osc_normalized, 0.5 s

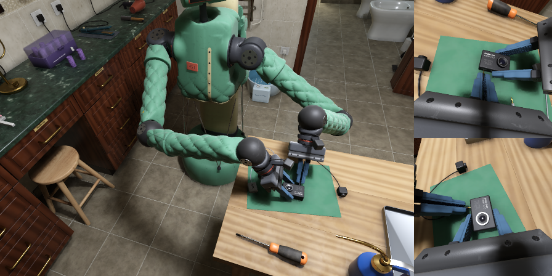R 706 507 21, -1 66 -75, 100 2 1, 45. L 657 538 25, 65 2 -76, 4 -100 0, 5. Camera 1192 429 753, -64 -26 -73, -31 95 -7

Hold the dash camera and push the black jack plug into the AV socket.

[-0.026, -0.001, 0.001, -0.006, 0.006, 0.014, 0.37, 0.039, 0.002, -0.005, 0.006, -0.004, -0.003, 1.00]
